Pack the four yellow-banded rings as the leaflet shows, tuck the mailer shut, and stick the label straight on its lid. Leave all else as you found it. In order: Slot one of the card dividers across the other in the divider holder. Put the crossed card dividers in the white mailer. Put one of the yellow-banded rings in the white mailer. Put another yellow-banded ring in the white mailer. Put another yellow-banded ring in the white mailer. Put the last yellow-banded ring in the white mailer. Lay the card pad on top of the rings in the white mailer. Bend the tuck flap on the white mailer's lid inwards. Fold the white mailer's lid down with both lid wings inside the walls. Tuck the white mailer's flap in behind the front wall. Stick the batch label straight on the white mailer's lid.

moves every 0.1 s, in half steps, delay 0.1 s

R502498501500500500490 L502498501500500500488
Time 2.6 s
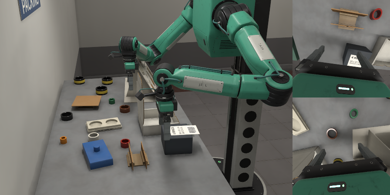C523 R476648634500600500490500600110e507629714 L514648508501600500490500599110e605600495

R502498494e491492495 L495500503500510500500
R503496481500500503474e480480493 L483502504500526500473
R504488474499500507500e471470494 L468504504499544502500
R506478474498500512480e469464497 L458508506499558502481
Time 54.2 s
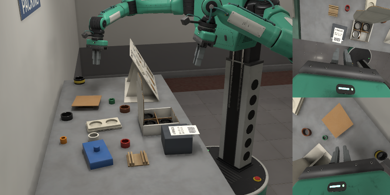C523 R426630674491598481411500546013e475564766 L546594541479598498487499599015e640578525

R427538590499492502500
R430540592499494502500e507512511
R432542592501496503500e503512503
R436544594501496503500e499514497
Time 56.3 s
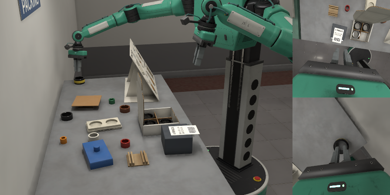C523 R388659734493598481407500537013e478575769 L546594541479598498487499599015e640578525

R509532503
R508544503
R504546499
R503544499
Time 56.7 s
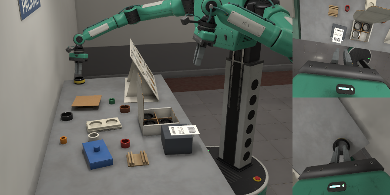C523 R389666734492598481407500536013e478579767 L546594541479598498487499599015e640578525

R502536501
R504524499
R504514501500500500518
hold
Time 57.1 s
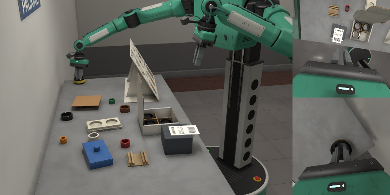C523 R389673734492598481407500536013e477582764 L546594541479598498487499599015e640578525

hold
hold
hold
hold
R503476499
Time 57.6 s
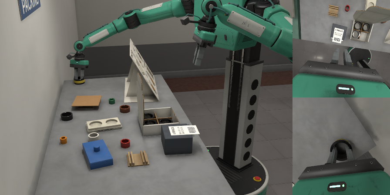C523 R389674734492598481407500536029e477583763 L546594541479598498487499599015e640578525

R507454492500502500500
R523440460500506500500e501458526
R543440422500510500500
R555438403500512500500
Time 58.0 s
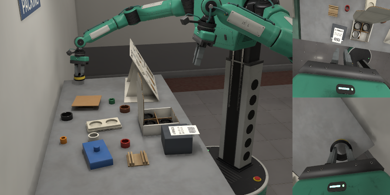C523 R392665729492598481408500539029e478578768 L546594541479598498487499599015e640578525

R555440401500514500500
R555440401500514500500
R557440402500512500500
R558440404500512500500e490478488
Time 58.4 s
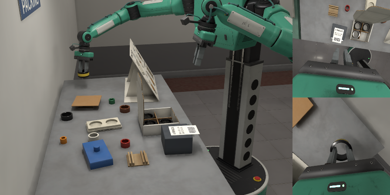C523 R403653707489598482412499548029e479571772 L546594541479598498487499599015e640578525

R558440404498514499500e486478480
R560442405499514497500
R562444406501514498500
R564444406500514500500
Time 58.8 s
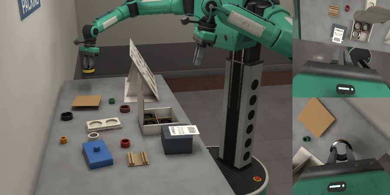C523 R415641687488598483418500557029e477567770 L546594541479598498487499599015e640578525

R564444406500516500500
R567446410500516500500e478486449
R569446410500516500500e478480445
R573448412500516500500
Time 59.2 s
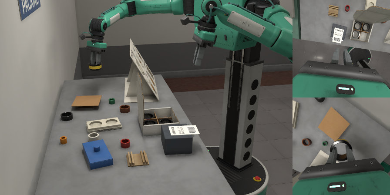C523 R430628664485598485426499567029e472563759 L546594541479598498487499599015e640578525

R575450412500518500500
R578452416500518500500
R581454417498518499500
R585458420498520499500e485486420
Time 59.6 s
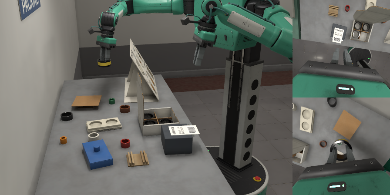C523 R444619648484598487434499575029e469562749 L546594541479598498487499599015e640578525

R588462423500520500500e487478414
R593466427500522500500
R599474432500524500500
R604484438500524500500
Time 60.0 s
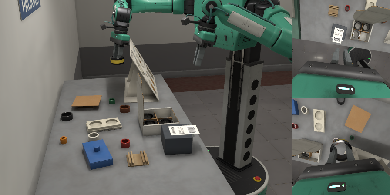C523 R463612631482598489447500585029e466558732 L546594541479598498487499599015e640578525

R610496444500524500500
R613512454500526500500e508506409
R612528462500526500500e510510414
R605548470498524499500 Le496502501
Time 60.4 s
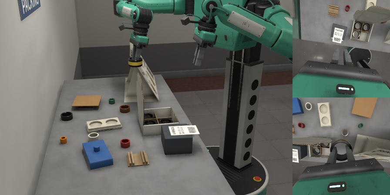C523 R486613619480598493464499593029e466558713 L546594541479598498487499599015e640578525

R599564474498522499500
R586578474500518500500
R576592472500516500500
R561596463498512499500
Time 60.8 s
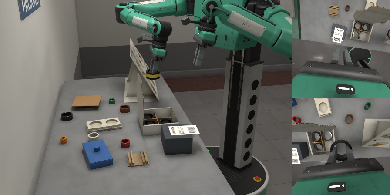C523 R506628612479598496479499598029e470565696 L546594541479598498487499599015e640578525

R548598451498510499500
R535598438
R524590430498504499500
R513574435e545542442
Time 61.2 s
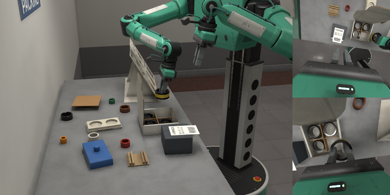C523 R516650600479598497485499599029e478579682 L546594541479598498487499599015e640578525

R507552447e536524454
R502526471
R499506491
hold
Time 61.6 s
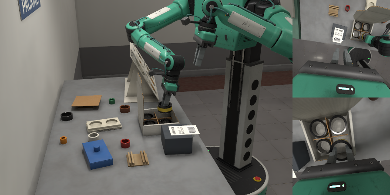C523 R517660590479598497486500599029e485585672 L546594541479598498487499599015e640578525

hold
R499498502500500500500
hold
R499500502
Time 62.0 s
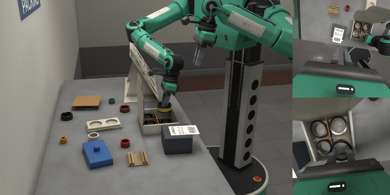C523 R517660590479598497486500599029e485585672 L546594541479598498487499599015e640578525

R493506502
R491512501
R495516502
R499522502
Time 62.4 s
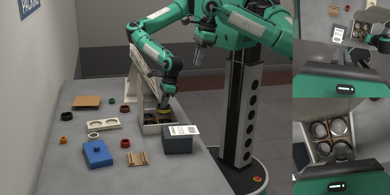C523 R516662590480598497486500599029e486586672 L546594541479598498487499599015e640578525

R501528503
R501534503
R499536502
R497530501
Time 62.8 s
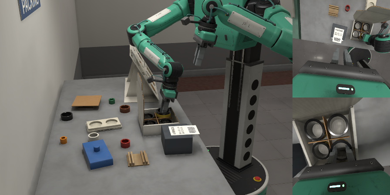C523 R516669590479598498486500599029e487590672 L546594541479598498487499599015e640578525

R497520503
R497512503
R497506503
R499502502
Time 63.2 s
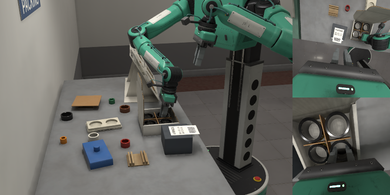C523 R515673590479598497486500599029e488593673 L546594541479598498487499599015e640578525

hold
R499500502500500500490
hold
hold
hold
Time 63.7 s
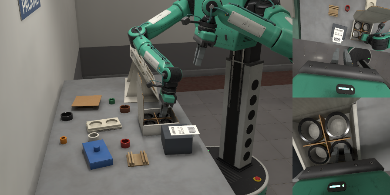C523 R515674590479598497486500599019e488593673 L546594541479598498487499599015e640578525

hold
R501496503
hold
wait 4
R500500506
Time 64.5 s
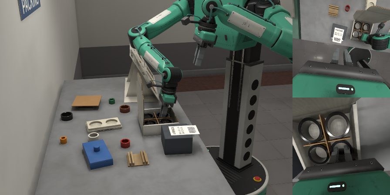C523 R515673590479598497486500599019e488593673 L546594541479598498487499599015e640578525

hold
hold
hold
R501474503500500500497e494484498
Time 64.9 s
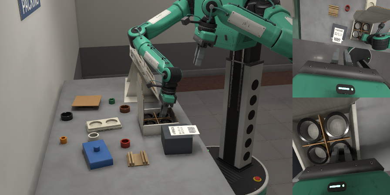C523 R515674590479598497486500599019e488593673 L546594541479598498487499599015e640578525

R501446503e488468498
R499428502e483458500
R501420503500500500507
R501404503
